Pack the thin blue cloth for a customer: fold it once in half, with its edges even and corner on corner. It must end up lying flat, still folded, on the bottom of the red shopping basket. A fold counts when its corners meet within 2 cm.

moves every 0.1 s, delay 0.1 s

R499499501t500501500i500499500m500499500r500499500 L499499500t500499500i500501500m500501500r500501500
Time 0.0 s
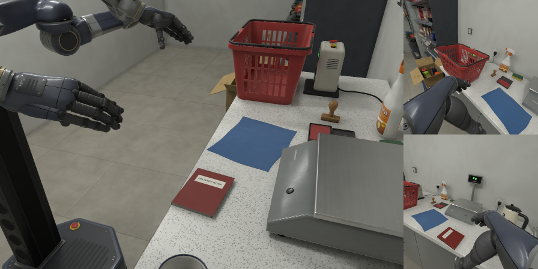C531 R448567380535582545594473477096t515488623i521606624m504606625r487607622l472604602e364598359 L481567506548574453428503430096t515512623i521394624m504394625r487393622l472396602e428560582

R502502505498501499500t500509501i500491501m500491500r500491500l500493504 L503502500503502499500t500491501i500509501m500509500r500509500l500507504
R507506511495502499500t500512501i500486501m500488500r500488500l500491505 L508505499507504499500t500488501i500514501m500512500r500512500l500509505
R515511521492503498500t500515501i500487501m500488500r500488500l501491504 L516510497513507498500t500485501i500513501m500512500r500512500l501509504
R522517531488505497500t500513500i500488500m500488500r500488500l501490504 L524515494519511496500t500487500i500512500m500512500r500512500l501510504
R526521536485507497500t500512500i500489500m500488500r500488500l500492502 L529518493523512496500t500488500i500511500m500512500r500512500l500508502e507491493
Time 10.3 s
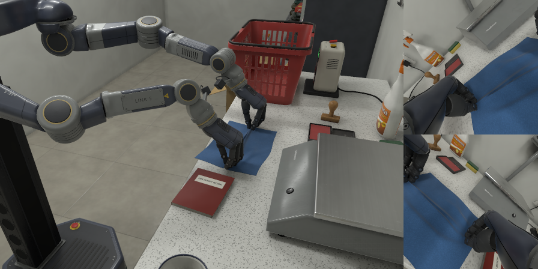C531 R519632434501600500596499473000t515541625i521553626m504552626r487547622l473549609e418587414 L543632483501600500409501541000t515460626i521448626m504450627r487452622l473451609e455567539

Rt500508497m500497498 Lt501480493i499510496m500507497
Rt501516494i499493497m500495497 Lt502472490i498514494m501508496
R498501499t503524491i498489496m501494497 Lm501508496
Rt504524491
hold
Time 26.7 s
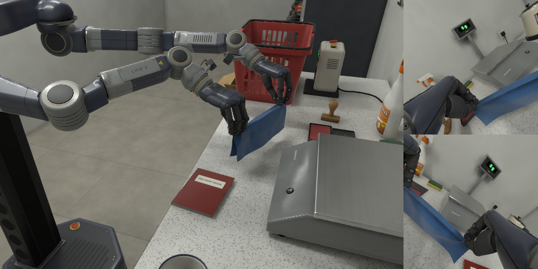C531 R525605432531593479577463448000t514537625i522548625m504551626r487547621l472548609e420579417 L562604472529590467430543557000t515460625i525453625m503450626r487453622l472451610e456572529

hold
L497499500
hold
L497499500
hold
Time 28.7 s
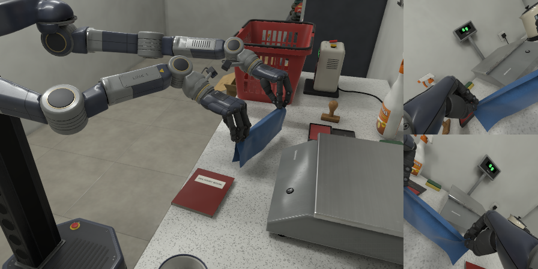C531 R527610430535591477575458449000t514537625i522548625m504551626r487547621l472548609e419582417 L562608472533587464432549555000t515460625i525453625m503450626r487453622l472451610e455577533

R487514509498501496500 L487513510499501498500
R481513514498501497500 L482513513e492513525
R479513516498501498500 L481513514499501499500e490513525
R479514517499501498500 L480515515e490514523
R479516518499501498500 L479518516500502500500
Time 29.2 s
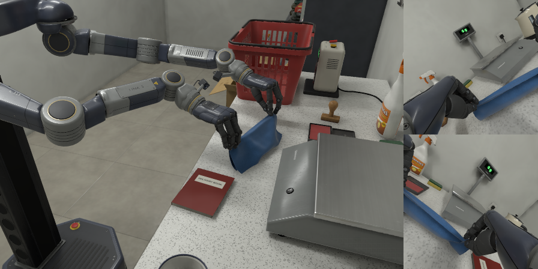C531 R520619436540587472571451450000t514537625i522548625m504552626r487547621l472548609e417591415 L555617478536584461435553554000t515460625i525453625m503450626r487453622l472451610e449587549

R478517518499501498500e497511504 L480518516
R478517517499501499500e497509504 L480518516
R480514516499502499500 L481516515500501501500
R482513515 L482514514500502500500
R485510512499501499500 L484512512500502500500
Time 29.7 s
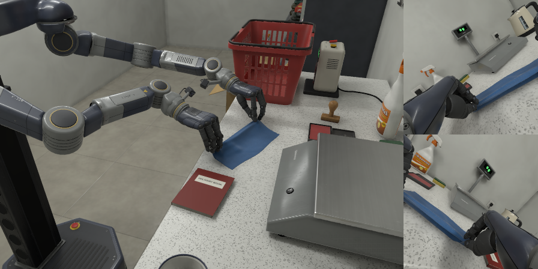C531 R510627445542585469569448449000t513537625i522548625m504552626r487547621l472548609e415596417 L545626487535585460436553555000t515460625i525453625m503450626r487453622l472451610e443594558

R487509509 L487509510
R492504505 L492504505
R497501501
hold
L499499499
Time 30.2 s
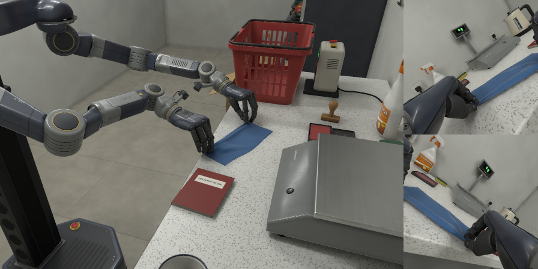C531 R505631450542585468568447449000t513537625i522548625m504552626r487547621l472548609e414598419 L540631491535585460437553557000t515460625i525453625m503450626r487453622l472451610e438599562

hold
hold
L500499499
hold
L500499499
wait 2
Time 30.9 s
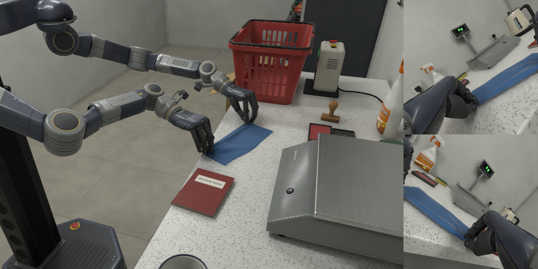C531 R505631450542585468568447449000t513537625i522548625m504552626r487547621l472548609e414598419 L541631491534585459437553557000t515460625i525453625m503450626r487453622l472451610e438599561

hold
Rt503520493i498490496m500495497r500502500l500502500 Lt502481493i495506497m501503498r500497500l499497500
Rt502508497i499504501m500503499r500508501l499509501 Lt501500498i496492501m500489500r499486502l497487502
Rt502494499i500514501m500511499r500520502l499516501 Lt501522500i499475502m500476500r498467502l498473501
Rt502488500i499515500m500512500r500514500l500516500 Lt502529500i501467501m501475500r499470500l501473500
Rt501486501i499517499m500513500r501508499 Lt501530500i499474499r501481498l502482499
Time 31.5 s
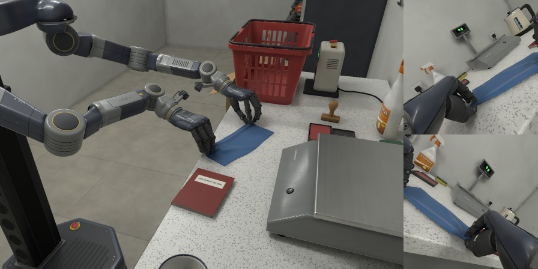C531 R505631450542585468568447449006t515536624i521556626m504559625r487561623l471561610e414598419 L541630491535584459437553556016t515467624i522438627m503432626r486429624l469430611e438599561

Rt500488501i500510499m500507500r500506499l501507499 L497502499t500527499i498486498m500490499r502493498l502490498
Rt499489501 Lt500526499l502495499
Rt499489501l501503500 Lt500525499m500497500l501497499
Rt499488501 Lt500524499
hold
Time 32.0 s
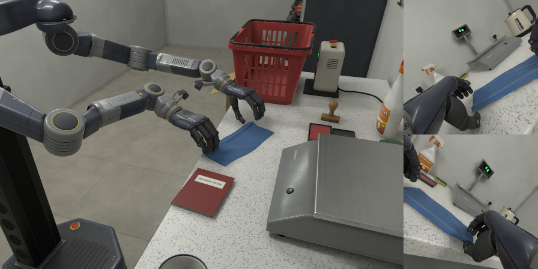C531 R505630449543585468568447449025t515529623i521569625m504568625r487569622l473571609e414598419 L541629491535584459437554556051t516484622i521418625m504418625r488417622l472415609e439598561

R498502501500500500500t499488502 Lt499522500
Rt499488502i500499500
Rt499488502 Lt499521500
Rt499488502 Lt499522499e498513493
Rt499487502 Lt499521499e496521488
Lt499519499e495523485
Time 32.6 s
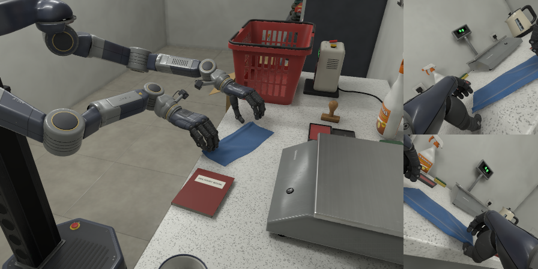C531 R505630449543584468567446449026t515527623i521568625m504568625r487569622l473571609e414598419 L541628491535584459437554556053t516486623i521418625m504418625r488417622l472415609e438599561

R499503501t499487502 Lt499517499e495522484
Rt499487502 Lt499515499e496521483
Rt499487502 Lt499514499e496520482
Rt499486502 Lt499514499e497518481
Le497516480
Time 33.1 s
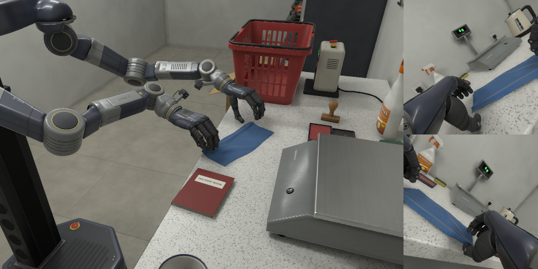C531 R505630449543584468567446449027t515526624i521568625m504568625r487569622l473571609e414598419 L541629491535584459437553556052t516485621i521418625m504418625r488417622l472415609e436611551

R498504501 Le497515479
Le498514478
Rt499486502 Le498512478
Le499510478
Rt499485502 Le499509478
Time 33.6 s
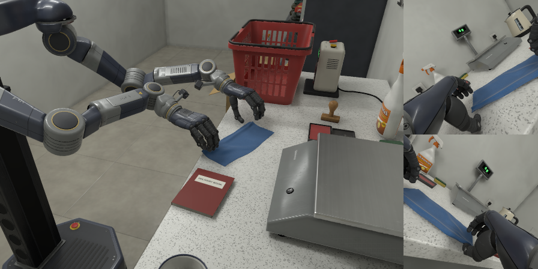C531 R505629449543584468567446449027t515526625i521568625m504568625r487569622l473571609e414598419 L541629491535584459437553556053t516486621i521418625m504418625r488417622l472415609e435616543

Lt498513500e499508478
Le500506477
Rt500484501 Le500504477
L498506500e501503478
Le501501478
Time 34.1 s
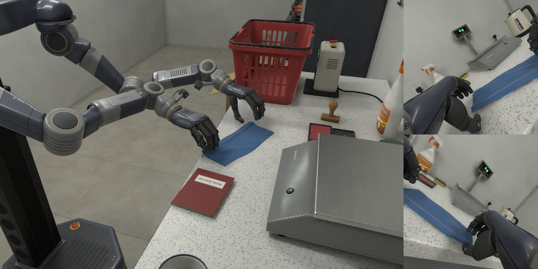C531 R505629449543584468567446449027t515526625i521568625m504568625r487569622l473571609e414598419 L541629491535584459437554556053t516486621i521418625m504418625r488417622l472415609e434620531

Le501500478
Rt499484500 Le502499478
Rt499484500 Le502497478
Le502495478
Rt499484501 Le503494479
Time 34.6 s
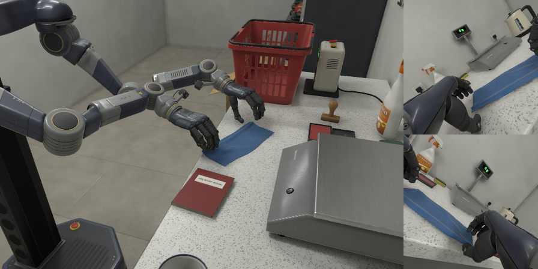C531 R505629449543584468567446449028t515525624i521568625m504568625r487569622l473571609e414598419 L541629491535584459437553556053t516486621i521418625m504418625r488417622l472415609e435619519

Lt497513500e503494479
Le504492479
Le504490480
Le504488481
Le505487482
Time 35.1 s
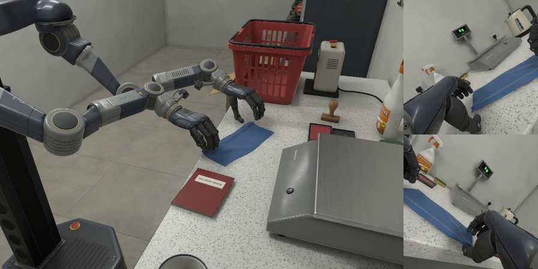C531 R505629449543584468567446449028t515525624i521568625m504568625r487569622l473571609e414598419 L541629491535584459437554556053t516486620i521418625m504418625r488417622l472415609e437613505

R495499502 L496498502504500503500e505488486
R491489502t499485502 L493486505508499506500e506489492
R488478491500497500500t499488501 L493472504511496510500
R486468475499493498500t500505500 L495460501513491514500t500496502
R485466462499490498500t501513499e488497446 L497456500514486515500t501491503
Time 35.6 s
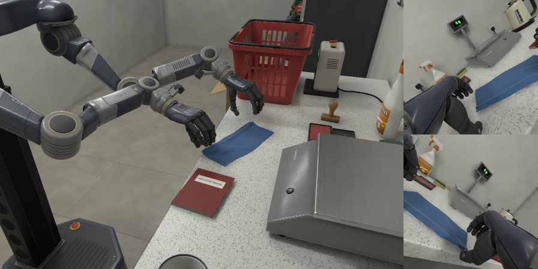C531 R501621445545584470570446453041t514512626i521568625m504568625r487569622l473571609e413598409 L539619493523594475426534558064t514497621i521418625m504418625r488417622l472415609e441605500

R486468456499489498500t501512499e483495443 L498458500513483514500t502491503
R487470456499489498500t500507499e476497445 L499460504510479511500t501495502
R486471456499488498500e471496448 L498462508507476508500
R485472455499487497500t500502500e464496448 L497465509504475504500
R483475454499487497500e458496451 L497467508502474501500
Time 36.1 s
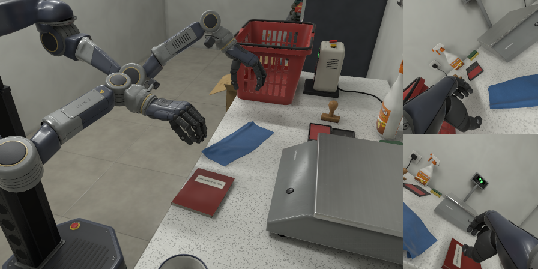C531 R495606423553582478575442469029t515524624i521568625m504568625r487569622l473571609e402596384 L538600496510599496405511530056t515489625i521418625m504418625r488417622l472415609e446594496

R482477455499487497500e454495456 L497469509501474499500
R483478456500487497500e453494463 L496470510501474498500
R486482464500491498500e461492472 L497472512500474498500
R490488475500495499500 L499472514501474497500
R494494487 L500473517502474496500
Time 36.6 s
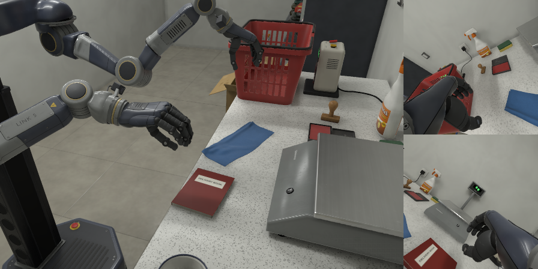C531 R486594400561579490578438486027t515526625i521568625m504568625r487569622l473571609e376592361 L537581503513599505404514476056t515489625i521418625m504418625r488417622l472415609e447585492

L501474519502474495500
L503475523503475494500
L505475527504475494500
L506478530505475493500
L508482532506476493500
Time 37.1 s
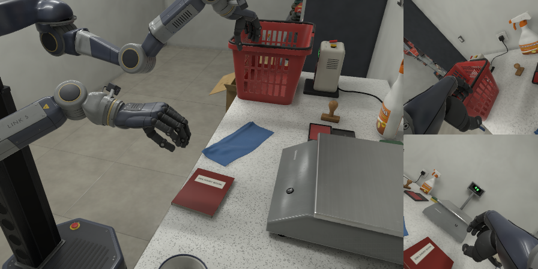C531 R486593399561579490578438487027t515526625i521568625m504568625r487569622l473571609e375591360 L540567517518596519429526435056t515488625i521418625m504418625r488417622l472415609e451574496

L509493534505477495500
L510507537503479496500
L508520529501485498500
L504526516500491499500
R499499500 L501529505499496500500
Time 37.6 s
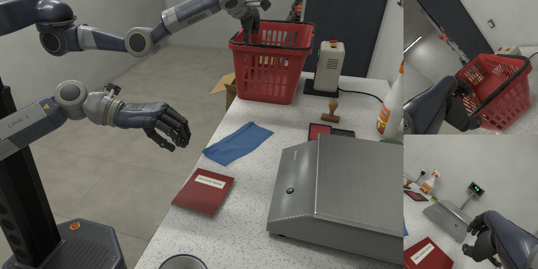C531 R486593399561579490578438487027t515526625i521568625m504568625r487569622l473571609e375592360 L545573533515594530456533417056t515488625i521418625m504418625r488417622l472415609e454567505

L499530501499498501500
L498528500499498501500
L498526500499498500500
L495518497499498500500
L491507491499499500500
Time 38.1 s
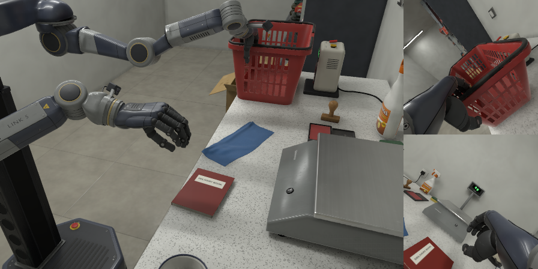C531 R486593399561579490578438486027t515526625i521568625m504568625r487569622l473571609e375591360 L545587532513595528459531414056t515488625i521418625m504418625r488417622l472415609e453576505

L488500485499499500500
L485498482
L483498480499499501500
L483499479499499501500
L483498478499499500500e494504483
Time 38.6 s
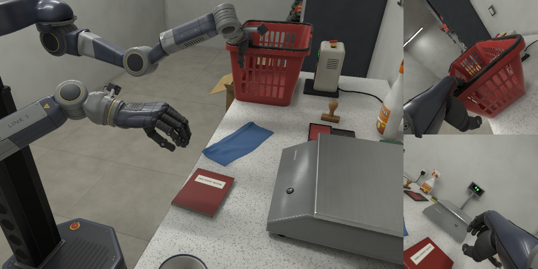C531 R486593399561579490578438487027t515526625i521568625m504568625r487569622l473571609e375591360 L538587524512596527460530413057t515488625i521416625m504417626r488417622l472415609e451580500

L483498478499498500500i500503501
L483498478
L483498478500499501500i500504500
L483498478499499501500l500501500
L483498479499498500500
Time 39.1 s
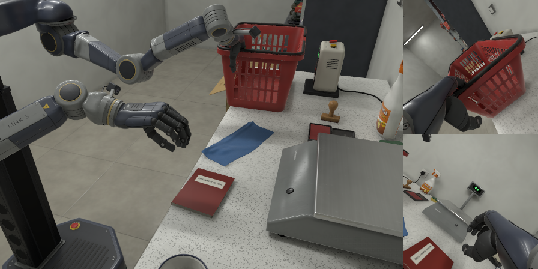C531 R486593399561579490578438486027t515526625i521568625m504568625r487569622l473571609e375591360 L530587512511596526462528412056t515488625i521417626m504417626r488417622l472415609e447584492

L483498479i500504500
L483498479499499501500
L484498480499499501500
L486498483
L489499487500499500500i500504499
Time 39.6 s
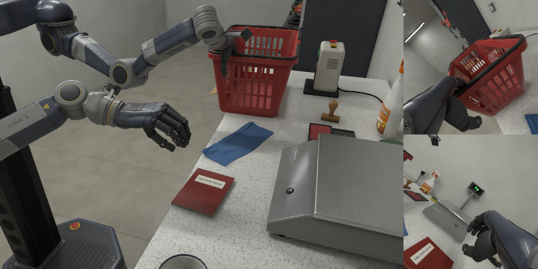C531 R486593399561579490578438486027t515526625i521568625m504568625r487569622l473571609e375591360 L521586499510596525464526411056t515489625i521417626m504417626r488417622l473415609e443585485

L492499492
L495499495
hold
hold
hold
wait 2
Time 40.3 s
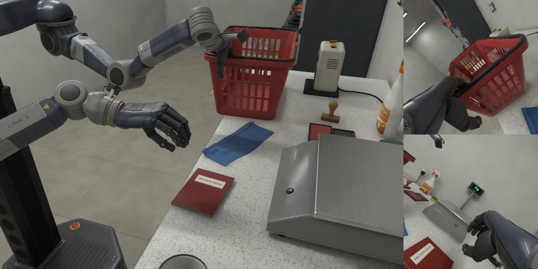C531 R486593399561579490578438486027t515526625i521568625m504568625r487569622l473571609e375591360 L519586497510596525464526410055t515489625i521418625m504418625r488417622l473416609e442586484

R500499502
hold
hold
R498499500 L499498502i499503501m500501500r500501500l500502500
R494499495 L502493508t500496500i500501501m500505500r500505500l500506500
R490500490 L505486514i500499500m500505500l500505500
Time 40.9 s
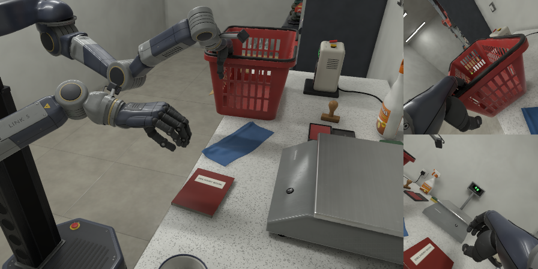C531 R486593399561579490578438487027t515526625i521568625m504568625r487569622l473571609e374592360 L519586497509596525464526410054t515488625i521420626m504418626r488418622l473417609e443585484

R488500488 L503473511502502499500t500496500m500504500r500504500
R487499488 L499463502504504498500i500503500m500501500
R487499487e483497493 L495460490504507498500t500492499i500508500m500502500
R487500487 L492466478504509498500t500500499i500501500m500501500
R488500489 L488485463503510498500t500493499i500503499m500503499
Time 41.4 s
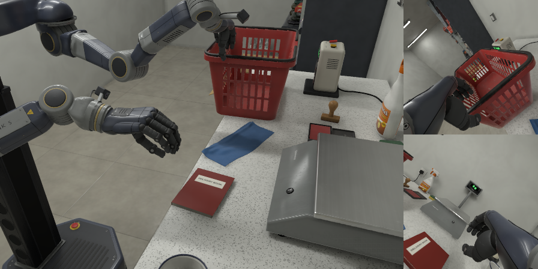C531 R480593393561579490578438486027t515526625i521568625m504568625r487569622l473571609e366592357 L520571499513595528459531414044t515482625i521422626m504423626r488423622l473421609e444577484

R491500491 L486506451501511499500t500502500i500500499m499500500
R495499495 L490526450499511501500i500501500m500499500
L495538457497509503500
L498545463495508504500
L498547465494508504500
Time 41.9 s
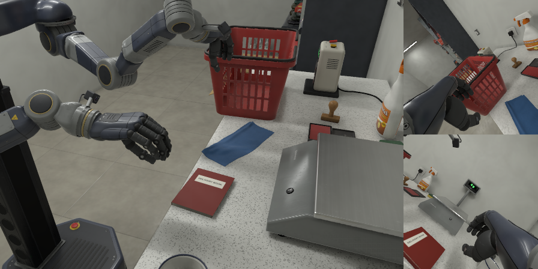C531 R476593388561579490578438486027t515526625i521568625m504568625r487569622l473571609e361592356 L515579472518595525442530424043t515482624i521424625m504424625r488423622l473421609e435583474

R499499502 L498547465494508504500
L498547465495507505500e488506491
L499548466495507505500
L498547467494506504500
L496544475493503505500
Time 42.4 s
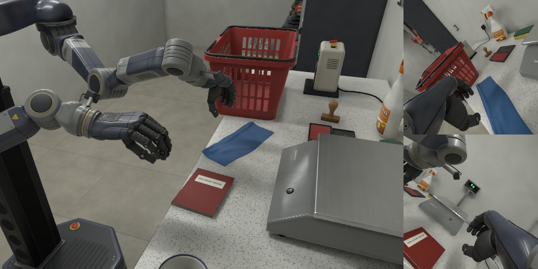C531 R476593388561579490578438486027t515526625i521568625m504568625r487569622l473571609e361592356 L515606451512598513430518431043t515482624i521424625m504423625r488423622l473421609e430588470

L493539483492500506500
L492532489493498506500
L492525493495497505500
L496513498497498502500
hold
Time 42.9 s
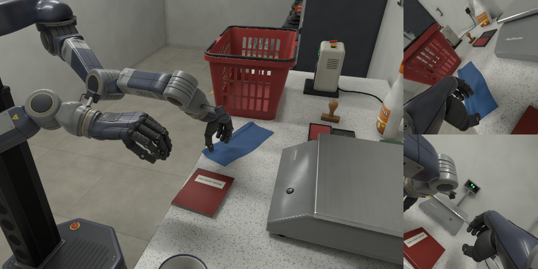C531 R476593388561579490578438486027t515526625i521568625m504568625r487569622l473571609e361592356 L511625442501600502430503429043t515482624i521424625m504423625r488423622l473421609e429588470

hold
hold
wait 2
L499499503
L499500504
R500499502 L499500504
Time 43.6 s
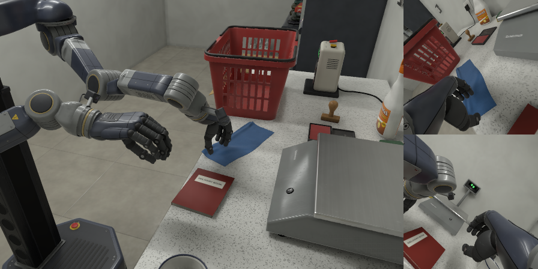C531 R476593388561579490578438486027t515526625i521568625m504568625r487569622l473571609e361592356 L511625442502600502430502429043t515482624i521424625m504423625r488423622l473421609e429588470

hold
hold
L499506502t500502500i500498500m500498500r500498500l500498500
L500513503t500504500i500497500m500497500r500497500l500497500
L500514503500499500500
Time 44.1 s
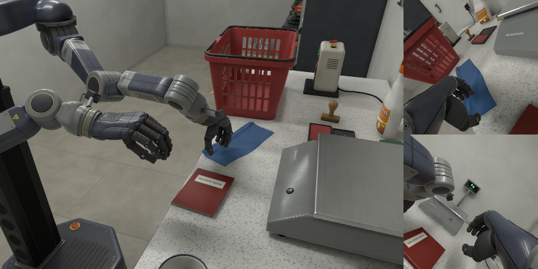C531 R476593388561579490578438486027t515526625i521568625m504568625r487569622l473571609e361592356 L511628443501600502430502429047t515484624i521422625m504422625r488421622l473419609e429590471

L500511502
L499509502
L498507502
L498504502
hold
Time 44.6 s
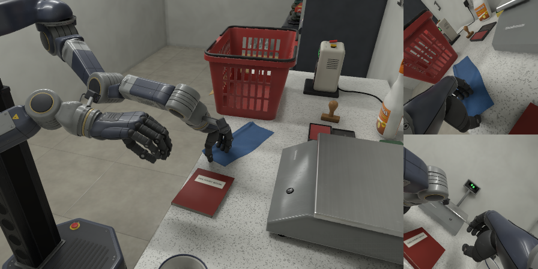C531 R476593388561579490578438486027t515526625i521568625m504568625r487569622l473571609e361592356 L512632443502600502431503428050t515486624i521421625m504421625r488420622l473418609e430591472

R500500501 Lt500500501
hold
Lt500495500i500504500m500504500r500505500l500505500
L499504501500500501500i500505500m500505500
L499505502499500502500i500505500m500505500r500506499l500505500
Lt500495500i500505500m500505500r500506499l500505500
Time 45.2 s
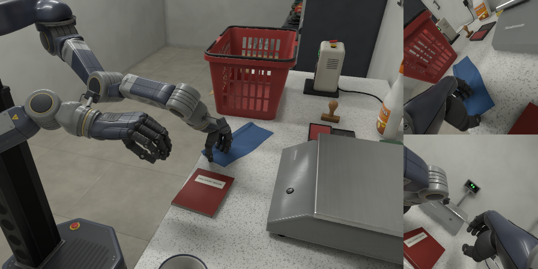C531 R476593388561579490578438486027t515526625i521568625m504568625r487569622l473571609e361592356 L512632443501600501431501428043t515483624i521425625m504425625r488425622l473423609e430590472

L498504502500500500500t500496500m500504500r500505500l500505500
Lt500496500i500504500m500504500r500504500l500505500
Lt500496500i500504500m500504500r500505500l500505500
Lt500496500i500504500m500504500r500505500l500505500
Lt500495500i500504500m500504500r500505500l500505500
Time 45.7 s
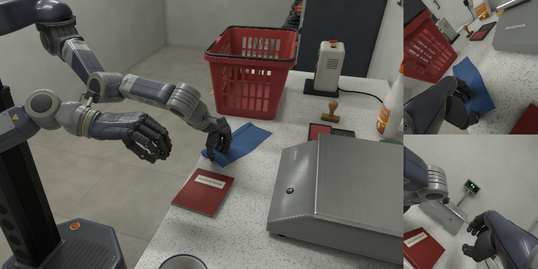C531 R476593388561579490578438486027t515526625i521568625m504568625r487569622l473571609e361592356 L512632443501600501431501428033t515479624i521431625m504431625r488434621l473431609e430591472

L498504502501500500500t500495500i500504500m500504500r500505500l500505500
Lt500494500i500504500m500504500r500505500l500505500
Lt500493499i500504500m500504500r500505500l500505500
L499505502i500504500m500504500r500505500l500505500
L499505503501500500500t500493499i500504500m500504500r500505500l500505500
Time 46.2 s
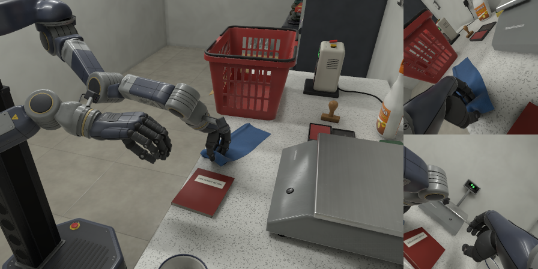C531 R476593388561579490578438486027t515526625i521568625m504568625r487569622l473571609e361592356 L511632443501600501431502428024t515476624i521437625m504438625r488442622l473440609e430591471

Li500504500m500504500r500505500l500505500
Lt500495500i500504500m500504500r500505500l500505500
Lt500494500i500505500m500504500r500505500l500505500
Lt500493500i500505500m500504500r500505500l500505500
Lt500492499i500505500m500504500r500505500l500505500
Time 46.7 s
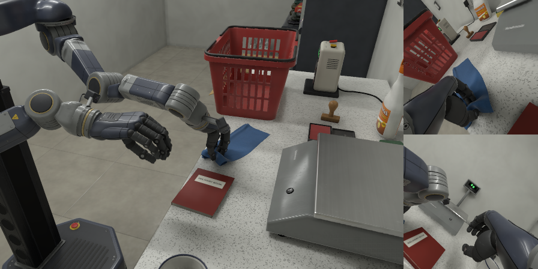C531 R476593388561579490578438486027t515526625i521568625m504568625r487569622l473571609e361592356 L512632443502600501431502428014t515473625i521444625m504444625r488449622l473448609e430591472

Lt500491499i500505500m500504500
Lt500490499i500505500m500504500
Li500505499m500504500
Lt500493500i500505499m500504500
Lt500492500m500505500
